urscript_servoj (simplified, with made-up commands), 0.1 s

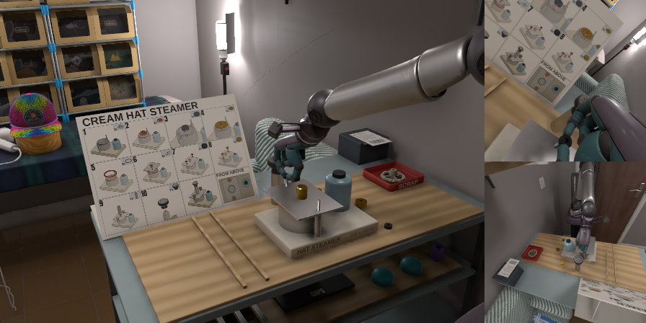R joints -34 22 -25 95 -5 28 23, 608 112 121, 3 0 -100, 100 -9 3, 5, tips 18 32 107, 18 60 108, 6 44 63, -10 43 56, -22 42 51. Torso joints 593. Base. Camera -161 690 586, 79 -47 -40, -52 -85 -2
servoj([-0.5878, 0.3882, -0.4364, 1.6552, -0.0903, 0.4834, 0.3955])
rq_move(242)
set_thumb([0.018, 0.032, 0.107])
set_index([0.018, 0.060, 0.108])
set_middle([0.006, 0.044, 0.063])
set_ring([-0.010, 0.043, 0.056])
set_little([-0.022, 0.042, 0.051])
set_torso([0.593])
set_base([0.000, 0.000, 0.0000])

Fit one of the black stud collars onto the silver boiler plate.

servoj([-0.5839, 0.3974, -0.4341, 1.6615, -0.0874, 0.4676, 0.3953])
rq_move(255)
set_thumb([0.017, 0.035, 0.105])
set_index([0.019, 0.054, 0.106])
set_ring([-0.011, 0.043, 0.056])
set_little([-0.021, 0.041, 0.051])
